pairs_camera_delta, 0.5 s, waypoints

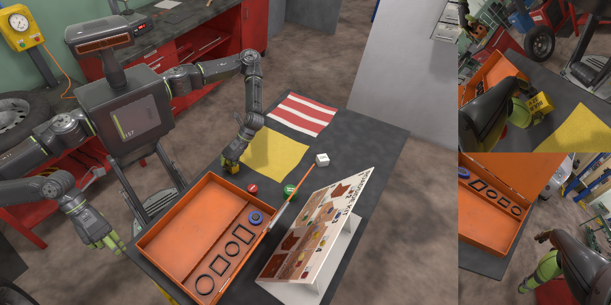R -357 259 831, 5 68 74, 73 47 -49, 96, tips 15 -12 123, 23 106 124, 6 106 125, -10 40 66, -21 39 60. L 10 48 1186, 5 68 73, 84 -43 34, 29, tips 15 -25 124, 24 -69 125, 6 -69 125, -10 -40 59, -21 -40 54. Base. Camera 932, -5 -68 -73

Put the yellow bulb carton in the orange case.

R: position x=+0 y=+0 z=+0 rotation rx=+0.1 ry=+0.0 rz=+0.0 thumb thumb_x=+0 thumb_y=+0 thumb_z=+0 index index_x=+0 index_y=+0 index_z=+0 middle middle_x=+0 middle_y=+0 middle_z=+0 ring ring_x=+0 ring_y=+0 ring_z=+0 little little_x=+0 little_y=+0 little_z=+0 | L: position x=-1 y=-24 z=-33 rotation rx=-0.5 ry=-0.3 rz=-0.2 grip=-15 thumb thumb_x=+4 thumb_y=-33 thumb_z=-13 index index_x=-2 index_y=+19 index_z=-6 middle middle_x=-1 middle_y=+18 middle_z=-7 ring ring_x=+0 ring_y=-1 ring_z=-2 little little_x=+0 little_y=-1 little_z=-2 | base forward=+0 left=+0 turn_left=+0.0
